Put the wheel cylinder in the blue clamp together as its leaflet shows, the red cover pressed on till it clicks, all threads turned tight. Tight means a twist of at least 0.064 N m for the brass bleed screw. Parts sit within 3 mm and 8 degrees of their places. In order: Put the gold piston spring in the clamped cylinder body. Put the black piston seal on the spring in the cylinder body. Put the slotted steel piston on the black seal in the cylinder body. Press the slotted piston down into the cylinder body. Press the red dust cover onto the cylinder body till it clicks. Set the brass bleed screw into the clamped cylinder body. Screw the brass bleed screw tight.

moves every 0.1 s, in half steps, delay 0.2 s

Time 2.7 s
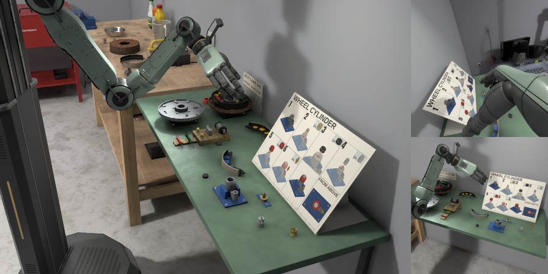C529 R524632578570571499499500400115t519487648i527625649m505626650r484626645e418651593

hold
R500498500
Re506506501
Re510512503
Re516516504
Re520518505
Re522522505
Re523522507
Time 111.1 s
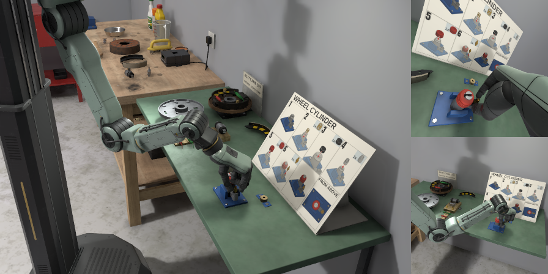C529 R523694512504600500599496489009t519536649i521574650m508554578r487550572e424671554

Rt500503500i500499500m500501504r500499506
R500500500500494500500m500500503r500499504
R500500498500484500500m500500503r500499502
R503500494500478500500
R503500492500472500500r500500501
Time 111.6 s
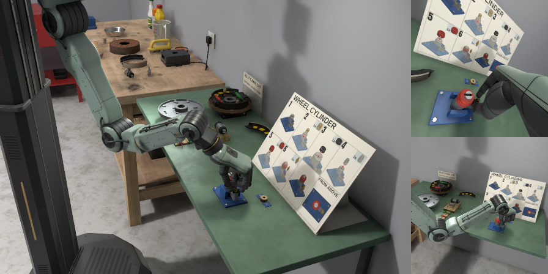C529 R523694512504600500600496493006t519539649i521574651m508552588r487549579e424671553

R503500490500470500500
R503500490500470500500
R503500492500470500500
R503498492500470500500
R503498494500474498500
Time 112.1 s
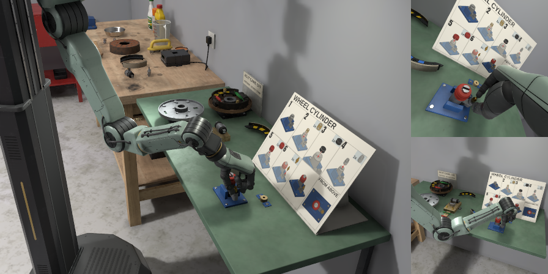C529 R524694510504600501597496523005t519539649i521574651m508552589r487549580e428667546

R501500496500480500500
R500500498500490500500
hold
hold
hold
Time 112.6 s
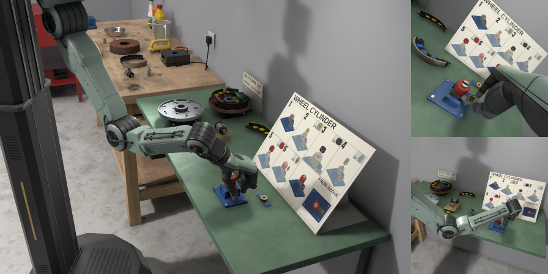C529 R524694509504600501593495537005t519539649i521574651m508552589r487549580e431664543

hold
hold
hold
hold
hold
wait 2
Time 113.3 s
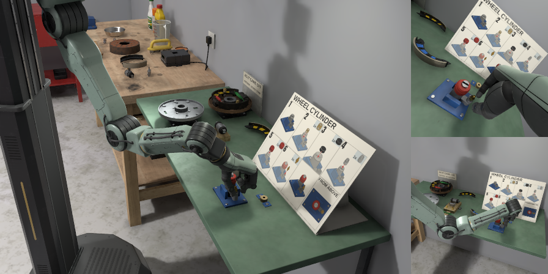C529 R524694509504600501593496537005t519539649i521574650m508552589r487549580e431664543

hold
hold
hold
hold
hold
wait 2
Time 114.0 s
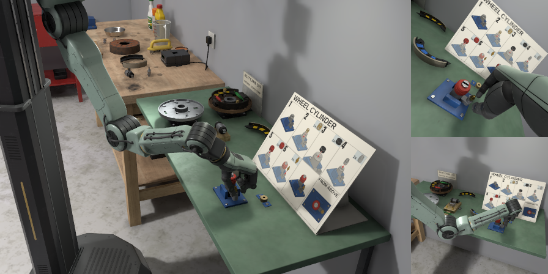C529 R524694509504600501593496537005t519539649i521574651m508552589r487549580e431664543

hold
hold
hold
hold
hold
R511500509
